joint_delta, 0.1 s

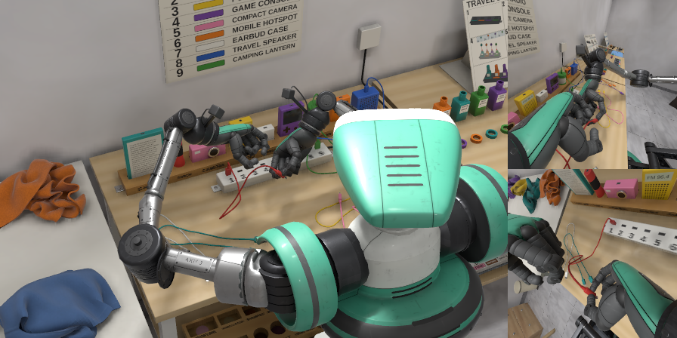R joints 66 24 -46 86 96 -91 63, 464 30 151, -76 56 -33, 58 36 -73, 0, tips 17 34 107, 19 53 110, 7 45 63, -10 43 56, -22 42 51. L joints 82 48 -61 90 127 -76 0, 474 77 217, -60 -42 -68, -58 82 0, 12, tips 17 -28 106, 18 -66 108, 6 -43 75, -10 -40 67, -21 -39 60. Torso joints 200. Base. Camera -653 608 1324, 67 -31 -67, -41 -91 1

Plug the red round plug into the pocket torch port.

R480510517510527503515499t500506496i503488492m500500500r500500500l500500500 L498485489506488525508499t500500500i500500500m500500500r500500500l500500500 T499
